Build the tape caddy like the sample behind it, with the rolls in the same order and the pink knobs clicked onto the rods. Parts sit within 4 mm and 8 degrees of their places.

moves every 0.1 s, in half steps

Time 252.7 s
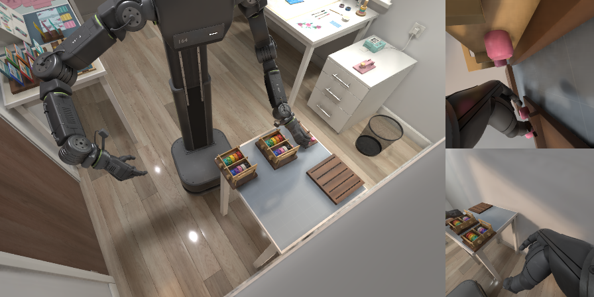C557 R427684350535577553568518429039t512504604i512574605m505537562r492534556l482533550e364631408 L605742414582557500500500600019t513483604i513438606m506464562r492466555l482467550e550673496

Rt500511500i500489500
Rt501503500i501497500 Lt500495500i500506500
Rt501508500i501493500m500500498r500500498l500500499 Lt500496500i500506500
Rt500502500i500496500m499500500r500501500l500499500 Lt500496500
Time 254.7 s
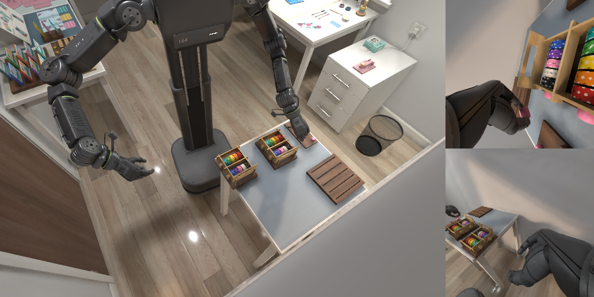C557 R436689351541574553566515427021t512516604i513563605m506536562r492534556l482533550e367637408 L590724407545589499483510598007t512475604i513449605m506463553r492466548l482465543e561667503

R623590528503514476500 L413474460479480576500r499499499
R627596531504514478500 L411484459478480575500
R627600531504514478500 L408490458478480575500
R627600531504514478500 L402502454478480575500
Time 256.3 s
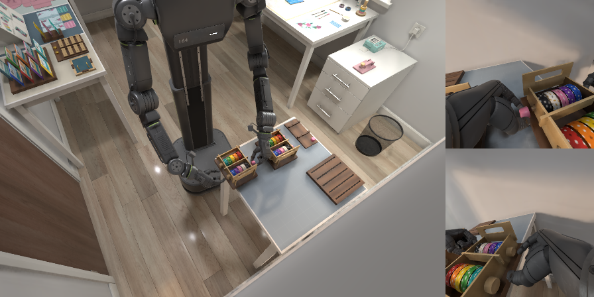C557 R498737366574550545552500415021t512516604i513563605m506536562r492534556l482533550e422674417 L537737382451582470449500586007t512475604i513449605m506463553r491465547l482465543e541677486

hold
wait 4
R505500504 L497498499498498501500
R510500506502502499500 L495498496
R513498507 L493498495497498504500
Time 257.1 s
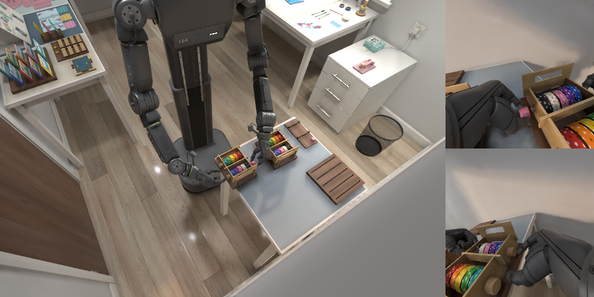C557 R499737366574550545552500415021t512516604i513563605m506536562r492534556l482533550e422674417 L536737381451581470448500585007t512475604i513449605m506463553r491465547l482465543e541677486

R510498506 L493498495498498501500
L492498497
L493498499
L493498499500500500500
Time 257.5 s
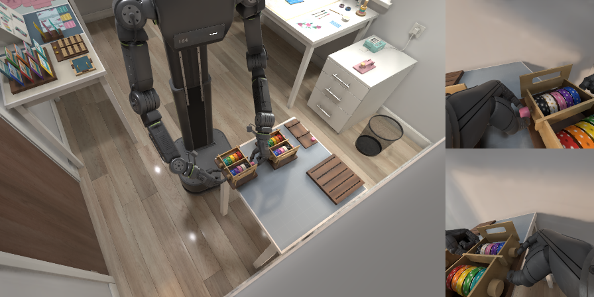C557 R501737367574550545552500414021t512516604i513563605m506536562r492534556l482533550e423674417 L535737381451581469447501585007t512475604i513449605m506463553r491465547l482465543e539678485

L492498497
L492500497
L492500497
hold
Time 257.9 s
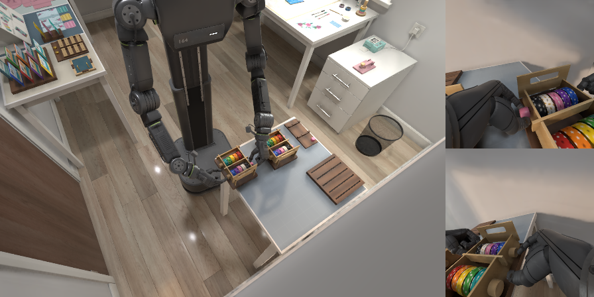C557 R501737367574550545552500414021t512516604i513563605m506536562r492534556l482533550e423674417 L534737380450581469447500585007t512475604i513449605m506463553r491465547l482465543e538678484

hold
L498498501
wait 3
Ri499500500
Lt503485495r500499500
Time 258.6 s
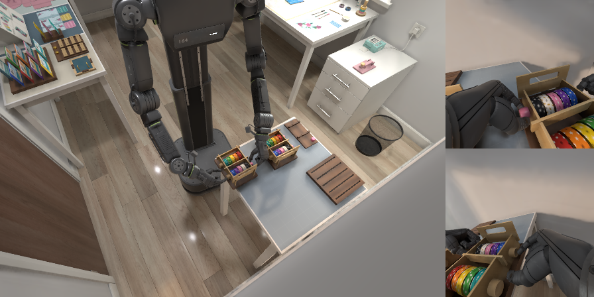C557 R500737367574550545552500414021t512516604i512563605m506536562r492534556l482533550e423674417 L534737380450581469447500585007t513475604i513449605m506463553r491465547l482465543e538678484

hold
hold
hold
Ri501500500
L498498501
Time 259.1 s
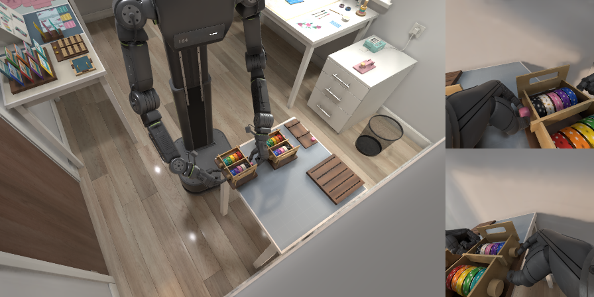C557 R500737367574550545552500414021t512516604i512563605m506536562r492534556l482533550e423674417 L534737380450581469447500585007t513475604i513449605m506463553r491464547l482465543e538678484

hold
hold
L498500501500502500500t501492498i501507498
Ri500499501 Lt501500500i500501500
L500500500500504500500t500501500i500499500
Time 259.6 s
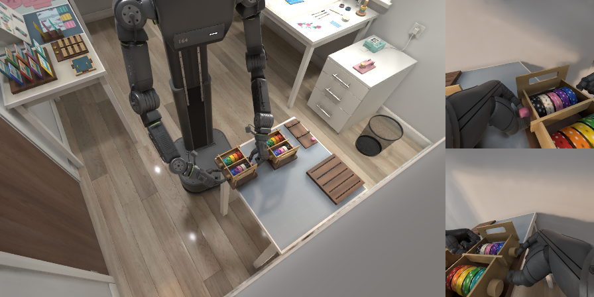C557 R500737367574550545552500414021t512516604i512563606m506536562r492534556l482533550e423674417 L534737380450581469448500585009t513477604i513448606m506463553r491464547l482465543e538678484

Lt500501500i500499500
L505498504t500502500i500498500
L511498508i500497500
Ri500500499 L516496514t501503500i500497500
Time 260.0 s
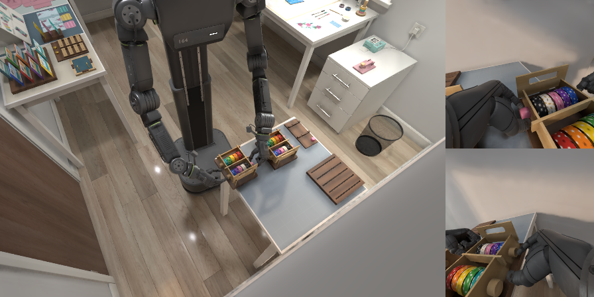C557 R500737367574550545552500414021t512516604i513562606m506536562r492534556l482533550e423674417 L535737380450581470449500586012t513479604i513445606m506463553r491464547l482465543e540677484

L518496518501500497500t500502500i500496500m500500502r500501503l500500502
L509496522t500501500m500500505l500501503
L498496526501502497500r500503504l500502505
R497498499 L488498529502504499500m499500505r500501504
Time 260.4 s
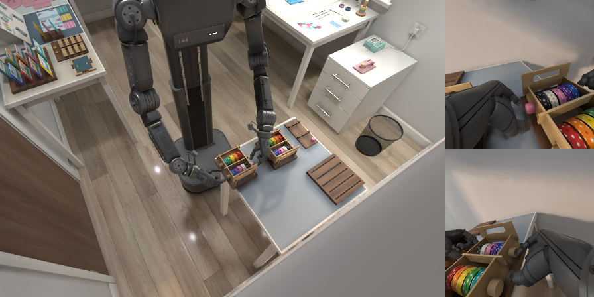C557 R501737367574550545552500414021t512516604i513562605m506536562r492534556l482533550e423674417 L536737384451582471449500586015t513480604i513442606m506463558r492466551l482467547e541677487

R495498498 L484498529m499500504l500500502
L486500521500504500500m500500502r500499503l501500501
Lm500500502r500500502l501500501
Lr500500502
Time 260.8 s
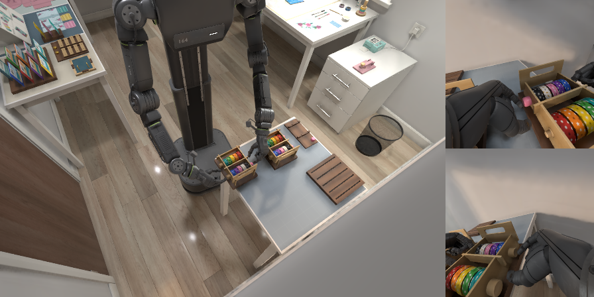C557 R500737366574550545552500414021t512516604i513562605m506536562r492534556l482533550e423674417 L534737387450582472451500587015t513480604i513441606m505463561r492466555l482467549e541677490

Ll500500501
L501498502m500500501l500500501
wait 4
Lt500504500i500496499
R499498503 L498498501
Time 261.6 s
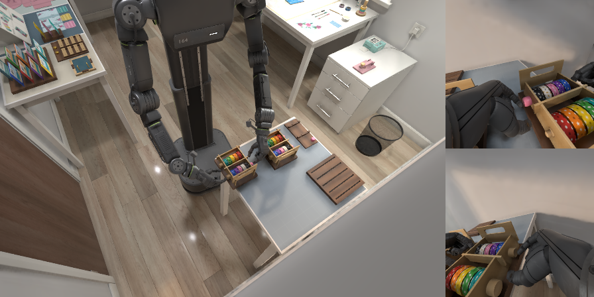C557 R500737366574550545552500414021t512516604i513562605m506536562r492534556l482533550e423674417 L534737387450582472451500587018t513482604i513440605m505463562r492466555l482467550e541677491

R502498504 L496498500i500497500
R505500506 L492498497
R509500509 L489500497
R512498510 L487500493
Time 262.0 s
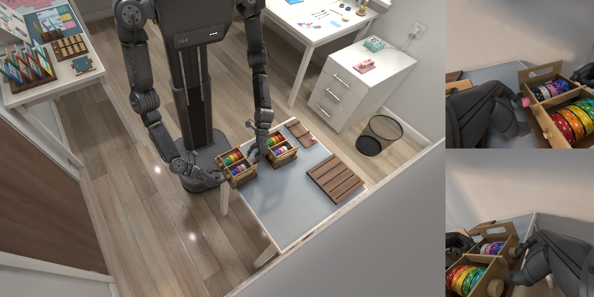C557 R501737367574550545551500414021t512516604i512562605m506536562r492534556l482533550e423674417 L534736386450582472451500587021t513484604i512438605m505463562r492466555l482467550e541677490

R515498512e502500499 L485500492
R520498517 L479500491
R523500517 L477500491
R525500518 L477498490
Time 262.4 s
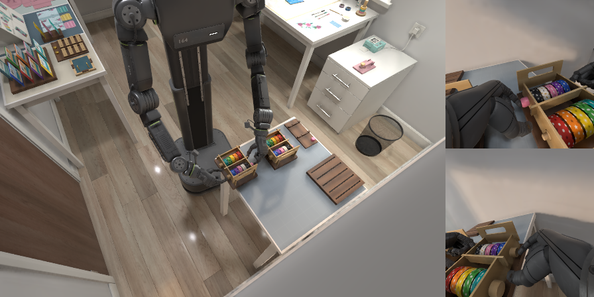C557 R501737367575550543550500413021t512516604i512562604m506536562r492534556l482533550e422675418 L533737386452583471450500586021t513484604i511437605m505463562r492466555l482467550e539678490

Ri502501501
Ri502501502 Li502501501
L477500491497504504500
R521498518 Li503502501
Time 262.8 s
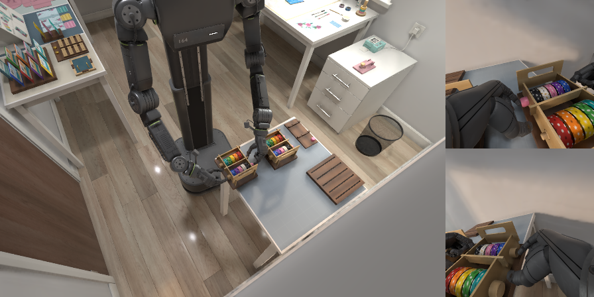C557 R501737367575551542549500413021t512516604i512562605m506536562r492534556l482533550e422675418 L533736386452583471449500586022t513484604i511436605m505463562r492466555l482467550e538678490

R516500514 L484500495
R510500511i503501502 L490500498i504503500
R503500505 L496500502
R496500502i503501501 L502500504i504504500
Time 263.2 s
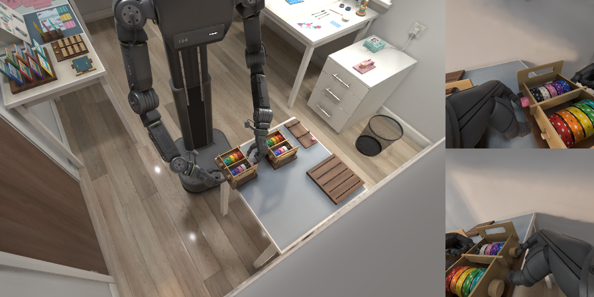C557 R501737367575550543550500413021t512516604i513562606m506536562r492534556l482533550e422675418 L534736386451582471449500586022t513484604i512436605m505463562r492466555l482467550e538678490

R493500499 L505500506
R493498499i502501500 L507500505
R490498498 L511500499i502502500
R489498497i499500499 L512498489500500500500i499500500
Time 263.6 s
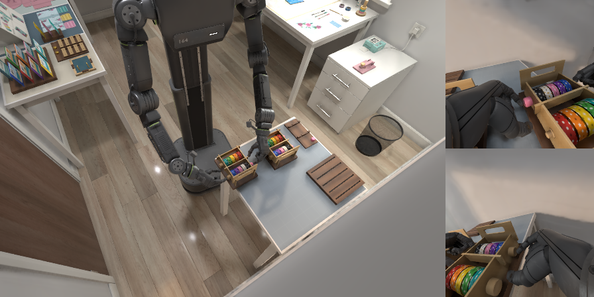C557 R499737366574550545551500414022t512516604i515563606m506536562r492534556l482533550e422674417 L535737386450582471451500587020t513484604i515439605m505463562r492466555l482467550e541677490

Ri498499499 L513498477500498500500i498498500
R495498498 L512498471500496500500
L503500476i499499500
L493498483
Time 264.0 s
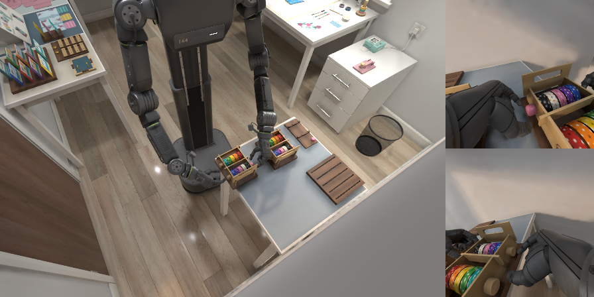C557 R499737366574550545552500414021t512516604i513563605m506536562r492534556l482533550e422674416 L537737382450582471449500586021t513484604i513438605m505463562r492466555l482467550e542677486

L485498490i499500500
L485498492
hold
hold
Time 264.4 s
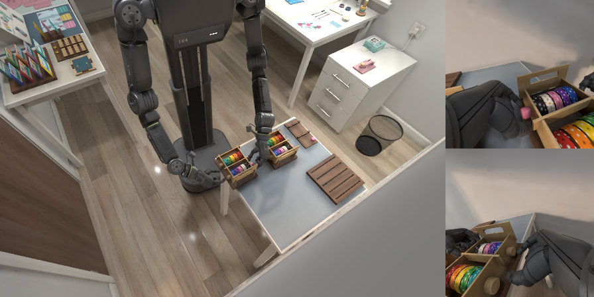C557 R499737366574550545552500414021t512516604i513563605m506536562r492534556l482533550e422674416 L535737380451582470449500586021t513484604i513438605m505463562r492466555l482467550e540678484

hold
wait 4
R506498503 L505498504
R511498503 L510498506500498500500
R511498503 L515500510
